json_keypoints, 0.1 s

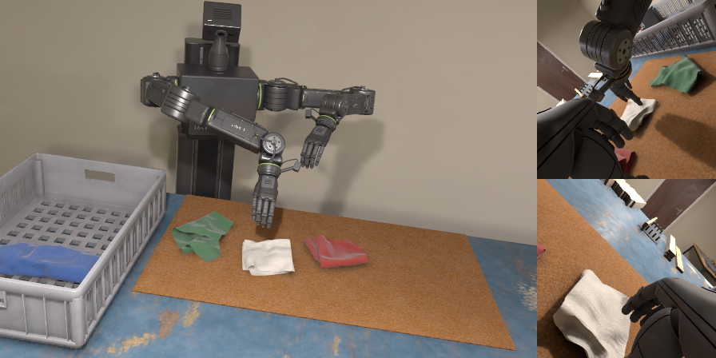R 624 73 87, 7 -3 -100, 95 -29 8, 54, tips 13 6 105, 18 73 106, 3 72 105, -11 73 102, -23 74 92. L 445 233 177, 13 -11 -99, -75 63 -17, 40, tips 13 -13 104, 18 -66 105, 3 -65 105, -11 -66 102, -23 -68 92. Base. Camera 1890 -299 807, -88 25 -41, 23 97 10
{"right": {"points": [615.3, 76.8, 207.1, 588.6, 83.8, 84.6, 659.3, 62.3, 90.3], "thumb": [12.6, 6.0, 104.5], "index": [17.9, 73.0, 105.6], "middle": [3.3, 72.4, 105.4], "ring": [-10.6, 72.9, 102.0], "little": [-23.5, 74.4, 91.7]}, "left": {"points": [429.3, 246.9, 295.5, 422.0, 252.2, 172.1, 467.3, 214.1, 182.5], "thumb": [12.7, -12.9, 104.4], "index": [18.0, -65.6, 105.0], "middle": [3.3, -65.4, 105.3], "ring": [-10.7, -66.3, 102.4], "little": [-23.2, -67.7, 91.8]}, "base": [0.0, 0.0, 0.000]}

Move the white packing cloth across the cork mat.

{"right": {"points": [622.0, 79.9, 188.5, 595.1, 87.9, 66.1, 665.7, 66.5, 71.5], "thumb": [12.6, 5.9, 105.1], "index": [18.0, 72.9, 104.8], "middle": [3.4, 72.6, 105.4], "little": [-23.0, 74.2, 92.3]}, "left": {"points": [429.3, 246.7, 295.5, 422.0, 251.9, 172.1, 467.2, 213.9, 182.4], "thumb": [12.7, -13.0, 104.4], "index": [17.8, -65.1, 105.8], "middle": [3.4, -65.8, 105.1], "ring": [-10.1, -66.5, 101.8], "little": [-22.9, -67.7, 91.9]}}
